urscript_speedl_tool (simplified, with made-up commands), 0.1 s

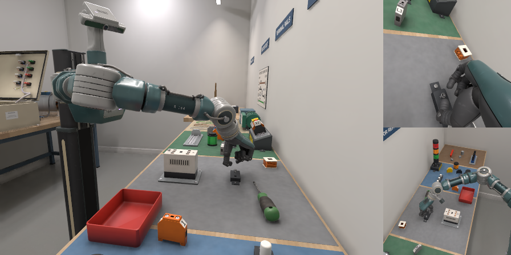R 146 264 689, -5 100 7, 81 -1 59, 11, tips 18 28 107, 18 64 108, 7 43 70, -10 41 61, -22 40 56. Base. Camera 302, 0 19 98, 100 0 0

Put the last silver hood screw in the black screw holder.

speedl(in_tool([0.108, -0.119, -0.154, 0.06, -0.13, -0.44]), a=5)
rq_move(222)
set_thumb([0.000, 0.000, 0.000])
set_index([0.000, 0.000, 0.000])
set_middle([0.000, 0.000, 0.000])
set_ring([0.000, -0.001, 0.015])
set_little([0.000, 0.000, 0.000])
set_base([0.000, 0.000, 0.00])
